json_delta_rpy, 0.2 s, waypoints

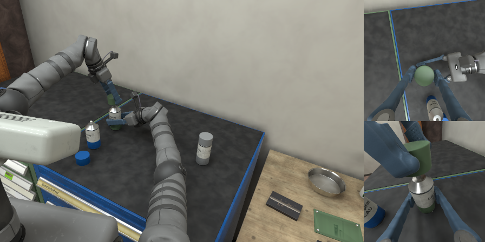R 780 131 1035, 30 85 -43, 94 -34 0, 49. L 780 127 1149, 30 -24 -92, -63 -78 0, 50. Camera -172 -281 1686, 84 9 -54, 16 -98 8

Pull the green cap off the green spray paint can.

{"right": {"position": {"x": -0.1, "y": 0.3, "z": -2.5}, "rotation": {"roll": -0.2, "pitch": -0.2, "yaw": 0.7}, "grip": 0.27}, "left": {"position": {"x": 0.2, "y": -0.1, "z": 4.1}, "rotation": {"roll": 0.1, "pitch": 0.1, "yaw": 0.5}, "grip": 0.27}}
